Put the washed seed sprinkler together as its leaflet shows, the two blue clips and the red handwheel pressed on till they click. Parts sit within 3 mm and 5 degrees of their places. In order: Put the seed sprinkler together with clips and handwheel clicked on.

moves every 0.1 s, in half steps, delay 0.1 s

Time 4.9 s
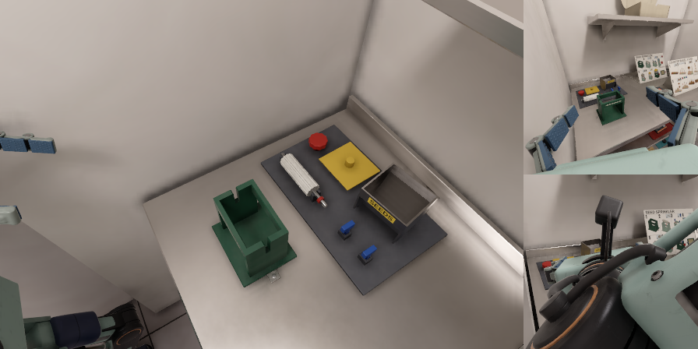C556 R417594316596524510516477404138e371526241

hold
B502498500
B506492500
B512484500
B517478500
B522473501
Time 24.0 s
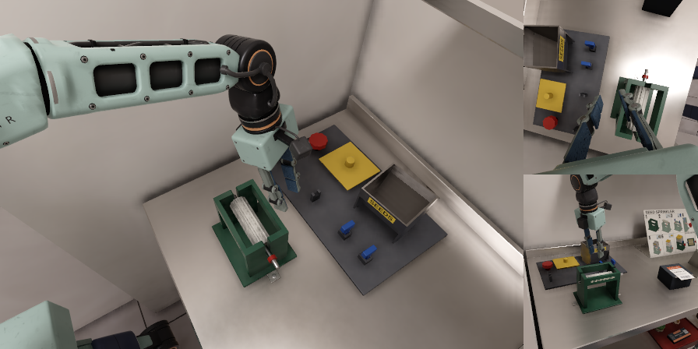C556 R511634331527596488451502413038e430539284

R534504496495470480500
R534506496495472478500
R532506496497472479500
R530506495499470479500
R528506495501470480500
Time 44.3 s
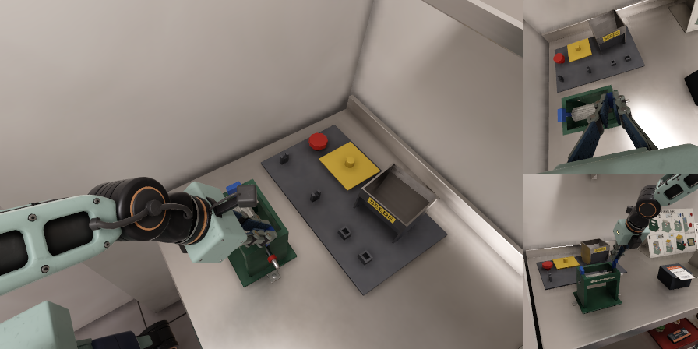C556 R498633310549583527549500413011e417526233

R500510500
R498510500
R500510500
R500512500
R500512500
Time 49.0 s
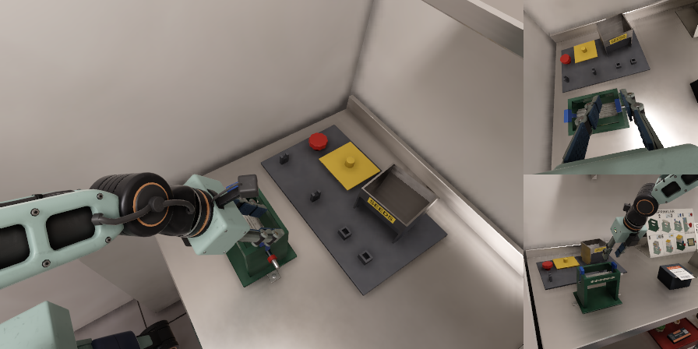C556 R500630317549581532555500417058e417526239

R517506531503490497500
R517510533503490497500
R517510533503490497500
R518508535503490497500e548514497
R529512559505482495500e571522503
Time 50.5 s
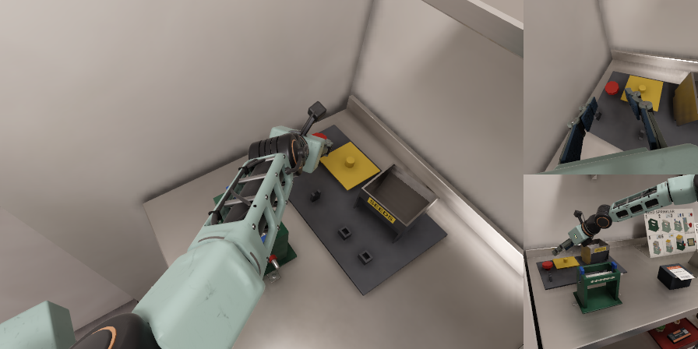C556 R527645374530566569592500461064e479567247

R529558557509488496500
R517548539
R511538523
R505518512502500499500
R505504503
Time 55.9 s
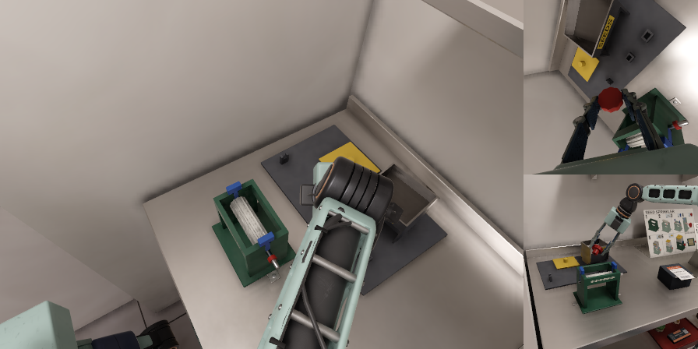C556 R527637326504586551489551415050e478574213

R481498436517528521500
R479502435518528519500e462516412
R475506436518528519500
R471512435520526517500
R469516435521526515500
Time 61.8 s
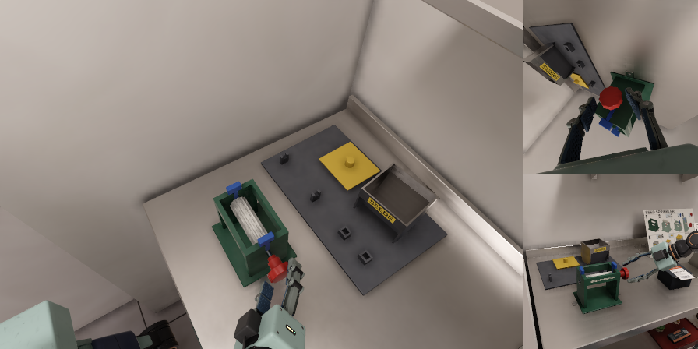C556 R505650290515561578433564463072e443586167

R512478493479480495540
R519488513475478494540
R527494525473476491534
R530494528474476489500
R533494527476478488500
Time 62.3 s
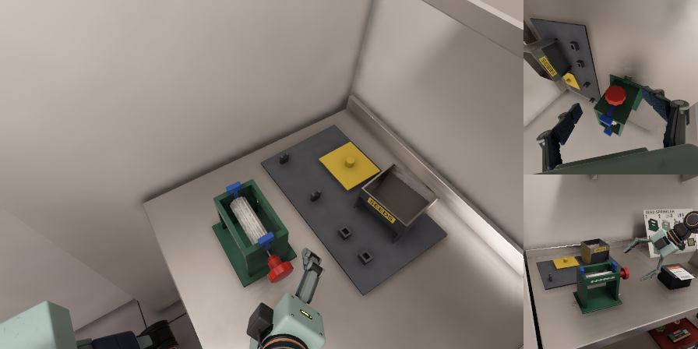C556 R509646292505576565447557437137e455577179

R534494527477478486500
R538494530477478484500
R541494533478476482500
R542494531478478480500
R544492531480478481500
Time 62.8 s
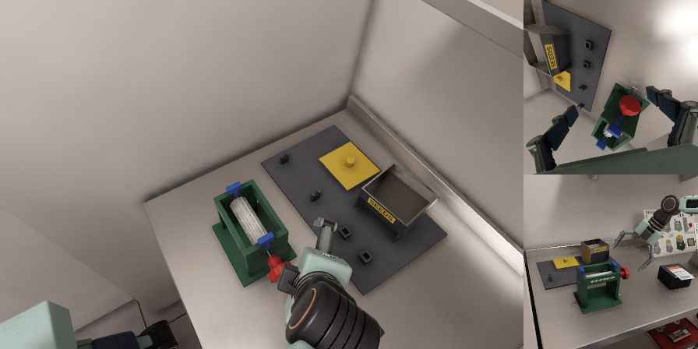C556 R520644300504588548471547417138e467570197

R547492534481478479500
R551494535481478477500
R552492538483478475500
R552492538485478476500e525500556
R553492536485478476500e522504553
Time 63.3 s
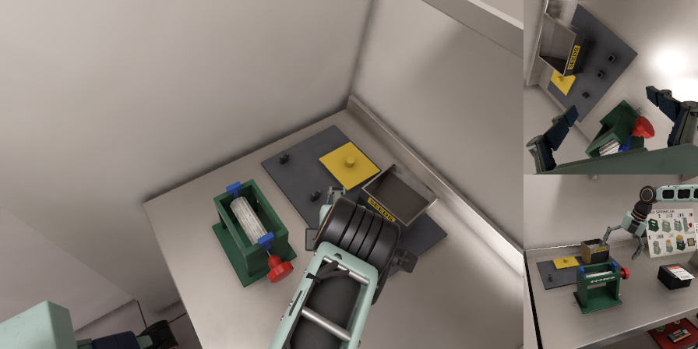C556 R532642309513593535496536407138e474568211

R552492538488476474500
R549492537490478473500
R549492535491478471500
R549492535493478471500
R549492535495478472500
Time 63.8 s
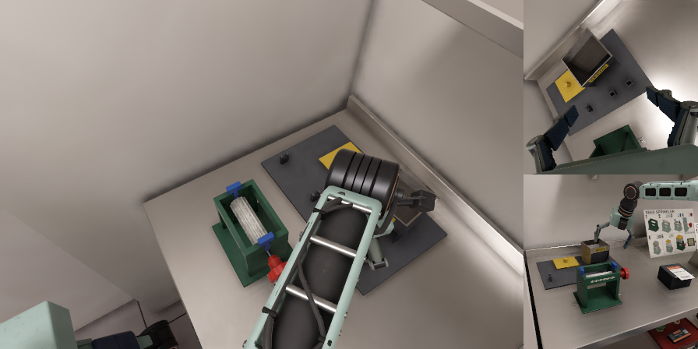C556 R547639320529591528527520406138e479569227

R549492535497476472500
R545492536497478472500e511514515
R543492535499478471500
R543494533501478471500
R543508533502478474500
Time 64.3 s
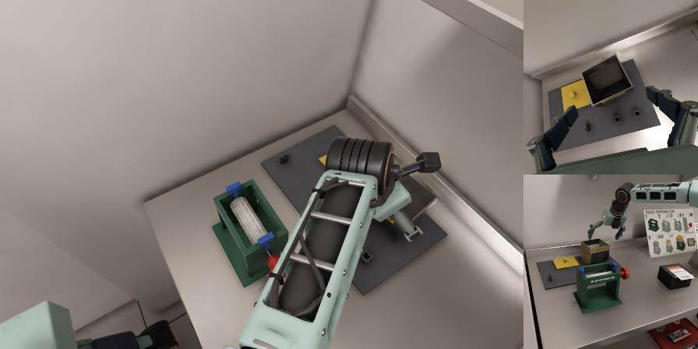C556 R559637329544584533549508413138e482572231

R543526535504482476500
R534536527504488484500
R520538517504494493500
R511526507
R503510503
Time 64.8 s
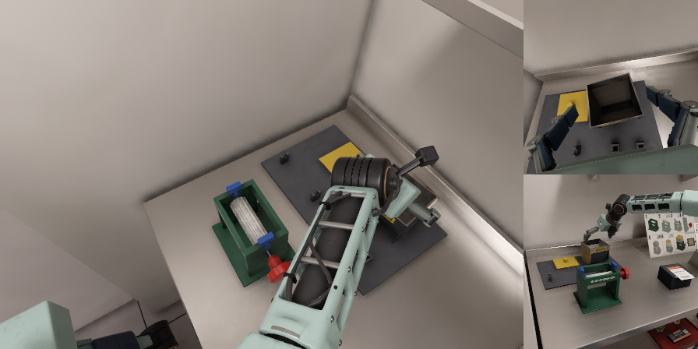C556 R569644336552575541562500421138e485578234

hold
hold
hold
R503514503
R505528505500498500500e509520504
R506534508e511526505
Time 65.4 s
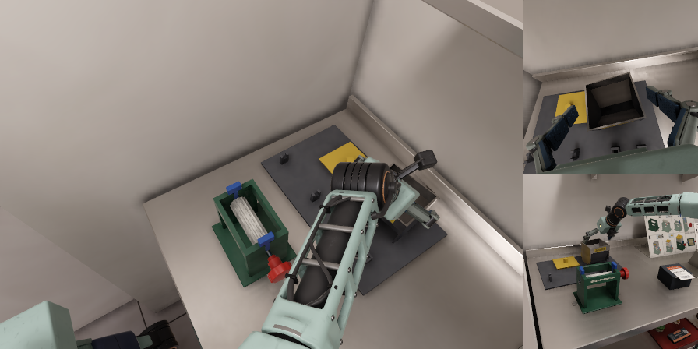C556 R570647337553574541561500421138e486581235

R508530508
R508528510
R508530508
R509526504
R505520503
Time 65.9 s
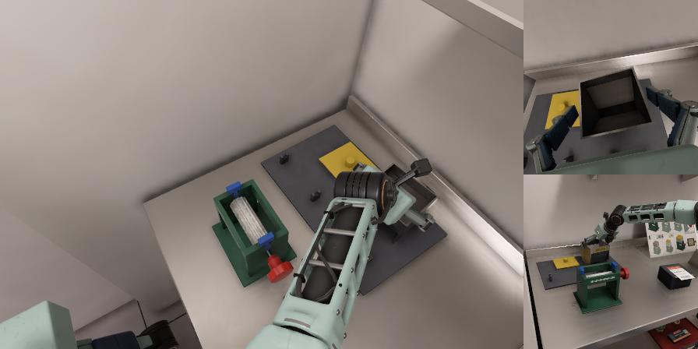C556 R572655339552574542562500422138e488585238

R503512503
hold
hold
R500500500500500500471
hold
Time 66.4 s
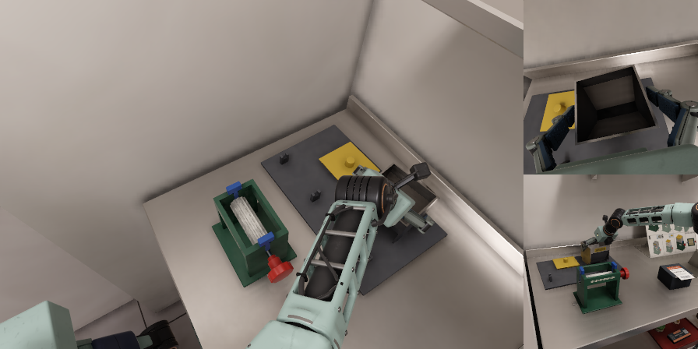C556 R573658340552574542562500422138e489587239

hold
hold
hold
hold
hold
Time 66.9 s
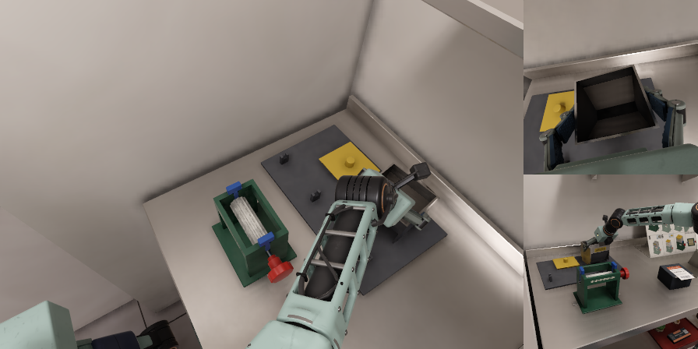C556 R573658340552574542562500422120e489587239

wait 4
R500500502
hold
hold
R496476501
R486452499e490474489
R455438491500502500500e479450476
R423440485500504500500e469430468
R409442484498506500500e461424468
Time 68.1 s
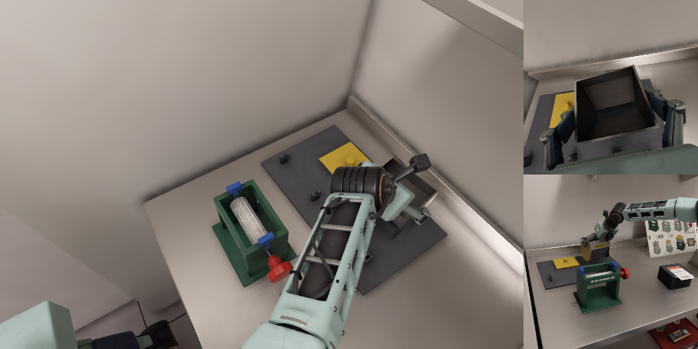C556 R566648339553574541561501421120e484576234

R409444484500506500500
R409444484500504502500
R411440484500504502500
R413440485500506502500e449440481
R413440487500506502500e447444481
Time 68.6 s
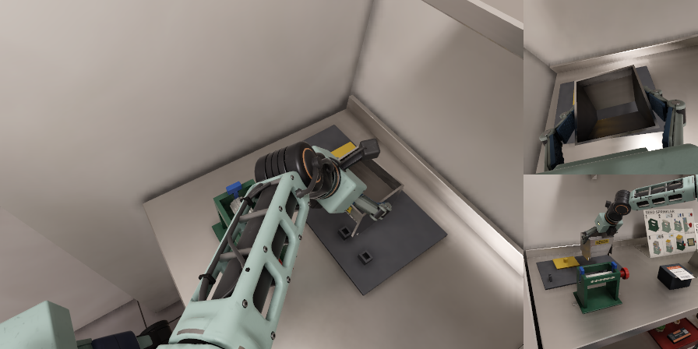C556 R541632334555574538557500418120e470557227

R413440485e440442483
R411440484500504500500e436444484
R411444484500506500500e436452484
R409448484500506502500e434456484
R405452483498506501500e436462484
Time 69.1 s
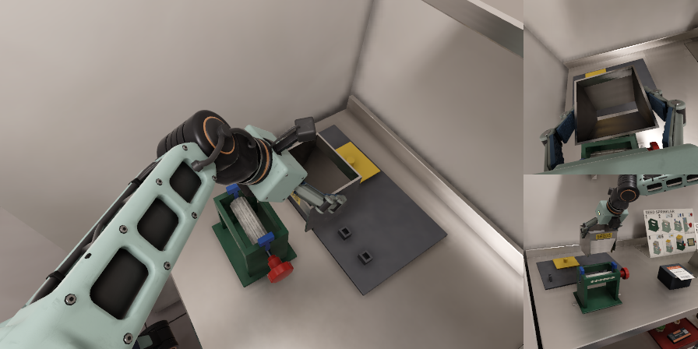C556 R519618330557574536553500415120e456544223

R403460484500506500500e440470483
R411482486500506500500
R421504487
R451526492500502502500
R481536495
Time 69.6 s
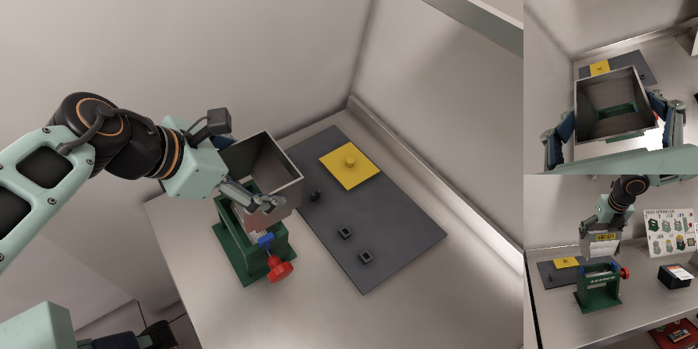C556 R494612326559574533549500413120e441537219

R496526499
hold
R498498500
hold
hold
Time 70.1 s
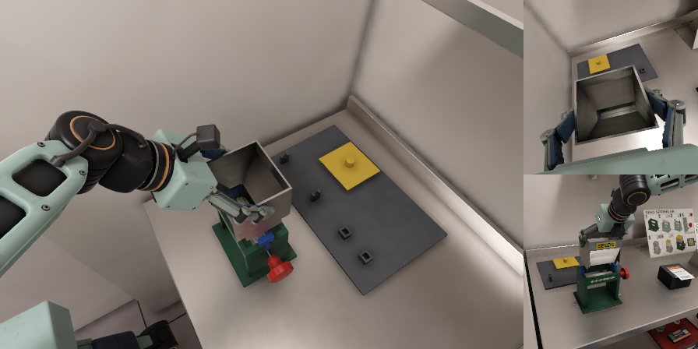C556 R492617325558575533549500413120e441536220

R500500502499500498500
R498504501493500494500
R495508503491500494500
R496508501495500497500
R498508500
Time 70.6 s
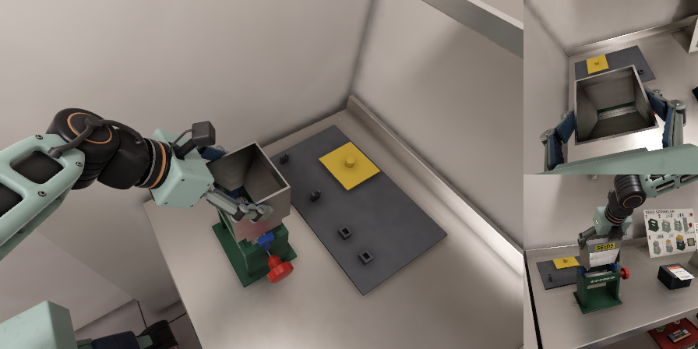C556 R491618326561574529549495413120e439534224

R500510498
R498508501498498500500
R494504507
R494504507502500500500
R497506503
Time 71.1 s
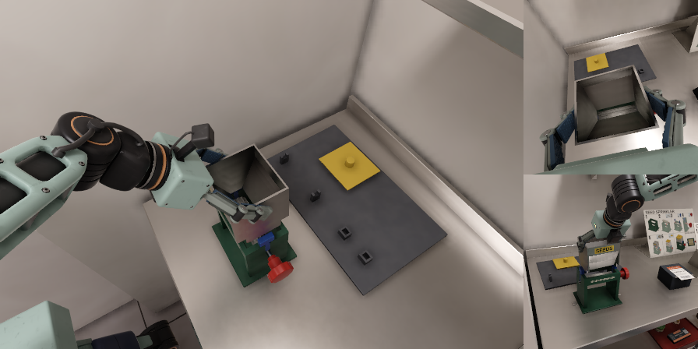C556 R491621327561574529549494413120e438533227

R498508501503500503500
R500508500505500503500
R500510500
R498510501
R497510503
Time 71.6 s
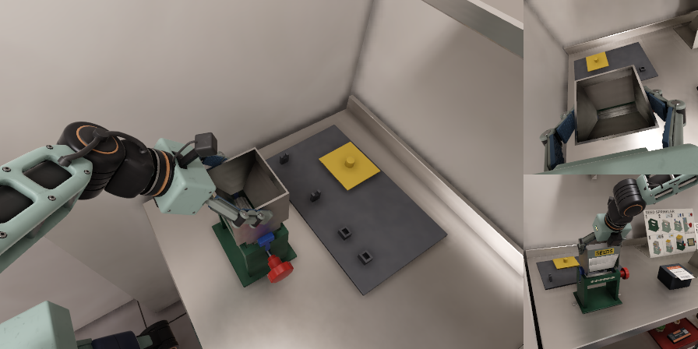C556 R491623326560574530548497413120e438533226

R497510503
R498510501
R498510501503498503500
R498508500
R500508500503498503500
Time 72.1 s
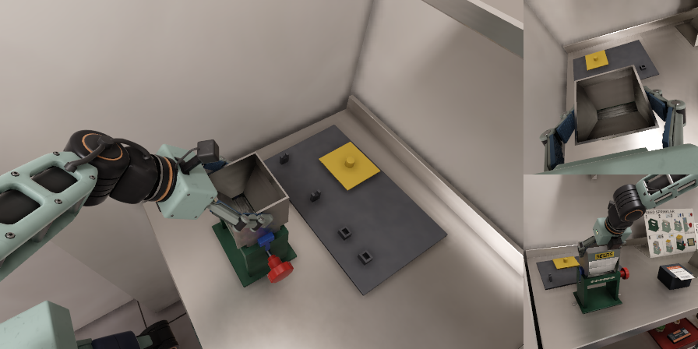C556 R491626326560574531549497413120e439533227

R500508500503500503500
R500510498
R498510500502500500500
R498510500
R498510500
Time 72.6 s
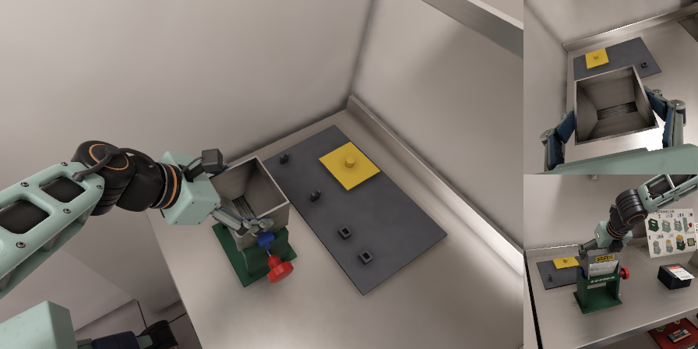C556 R491629326559574533549500413120e440534227

R500510500
R500514500
R500500502
hold
hold
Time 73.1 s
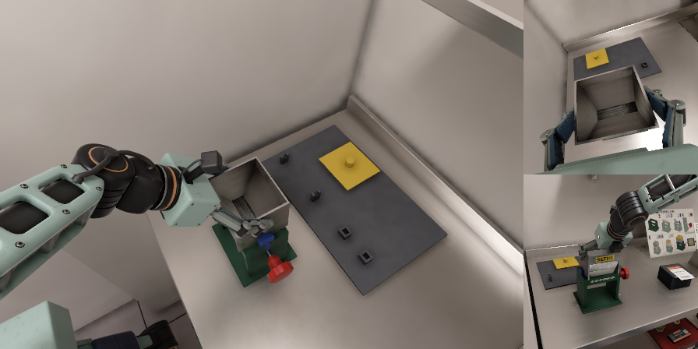C556 R491629326559574533549500413120e439534227

hold
hold
hold
R500498500500500500500
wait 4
R500500500500500500518
hold
hold
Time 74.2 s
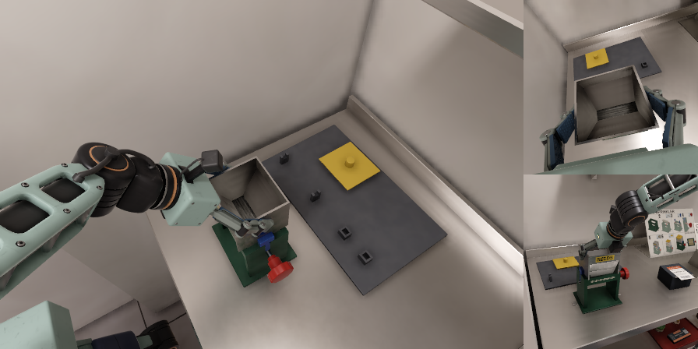C556 R491629326559574533549500413126e439534227

hold
hold
hold
R496488499
R491466496
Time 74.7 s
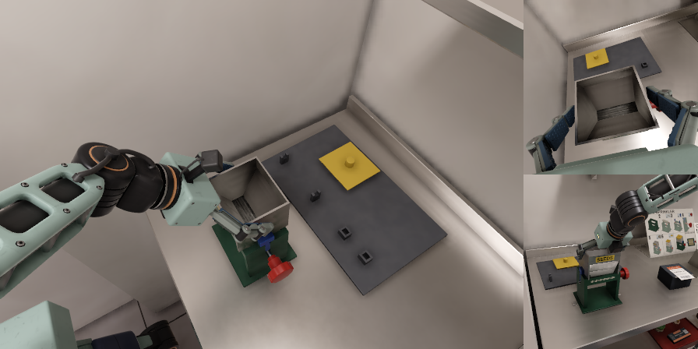C556 R491629326559574533549500413138e439534227

R493442496
R501428502
R523432522500502500500
R552452546500504500500
R571480563500506500500
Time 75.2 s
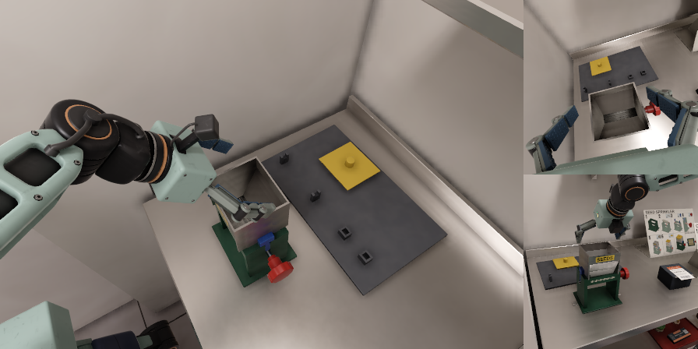C556 R493613328559574532548500412138e439535221

R580502567500506500500e543508577
R577522564500504500460e565528570
R574540560502504499460e570540565
R570554559502504499460e571546563
R565562555500504498460e567552562
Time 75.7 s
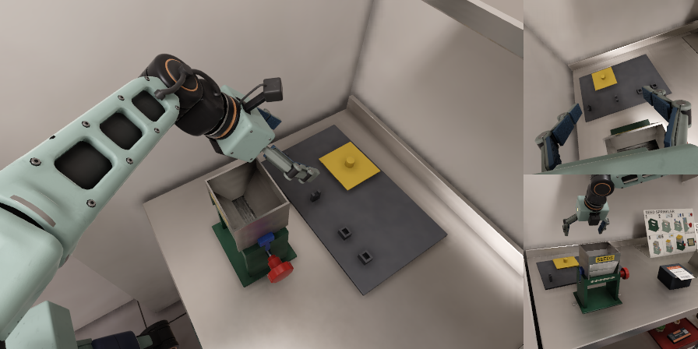C556 R514617346560575529544500410120e453540241

R565568553500504498460e563558561
R565568553502504499460e557562560
R563566553502504499467e551564560
R563566555e545568561
R563566555500504498500e538572561
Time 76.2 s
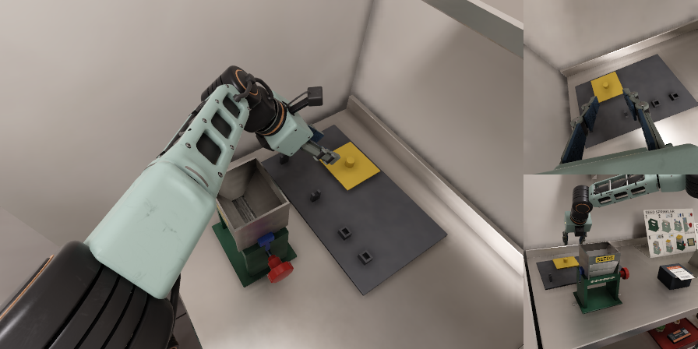C556 R533637362561575526540500408052e472560261

R565568553e534576564
R560568548502502499500e527572558
R550570539502502499500e521568547
R537562526
R525550515
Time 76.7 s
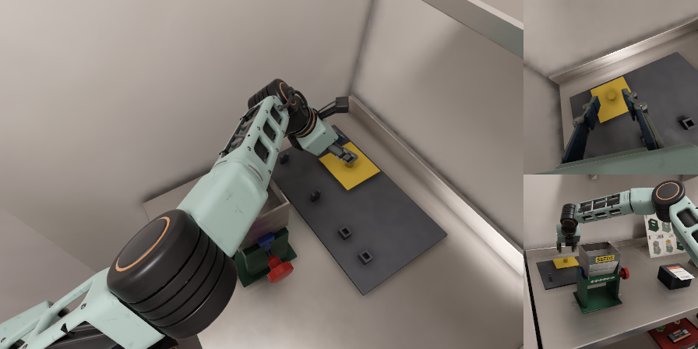C556 R548655373561575524537500407052e479578275

R515534508
R505516503
R502504500500500498500
hold
hold
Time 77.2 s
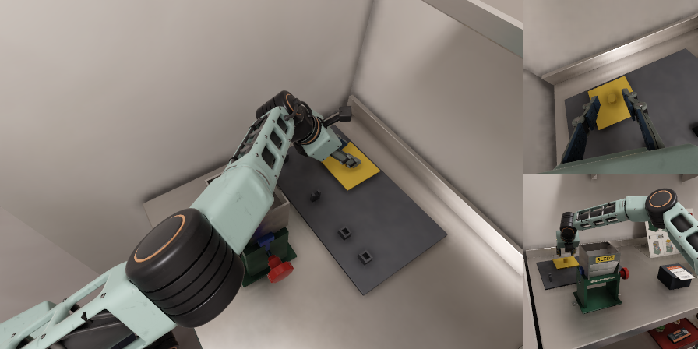C556 R550659374562574525537500407052e479582277

hold
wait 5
R506512501
R511526505
R513534507
R511530507
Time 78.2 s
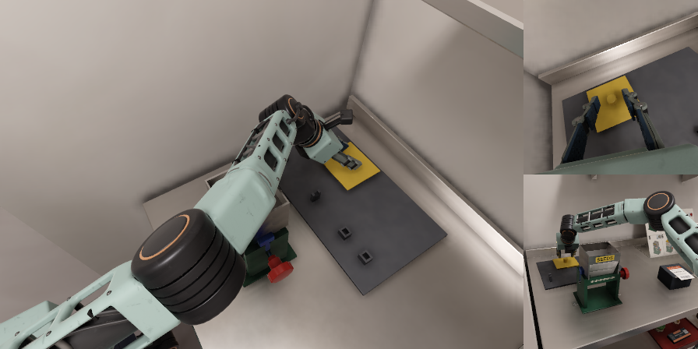C556 R552664375562575525537500407052e480585279

R509526504
R510522502
R506512501
hold
hold
